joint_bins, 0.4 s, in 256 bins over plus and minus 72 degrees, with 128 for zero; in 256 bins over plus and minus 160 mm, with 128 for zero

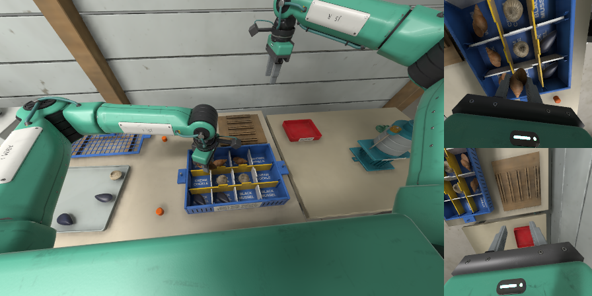R joints 110 37 -100 78 -75 95 -49, 678 -246 303, 1 0 -100, 100 1 1, 50. L joints 86 22 -91 120 -96 90 -17, 419 16 116, 1 1 -100, -91 42 0, 34. Torso joints 600. Base. Camera 128 -7 585, 61 -6 -79, -9 -100 0

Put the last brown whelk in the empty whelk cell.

128 128 128 128 128 128 128 115 129 99 129 97 130 128 125 66 127 128 128 128
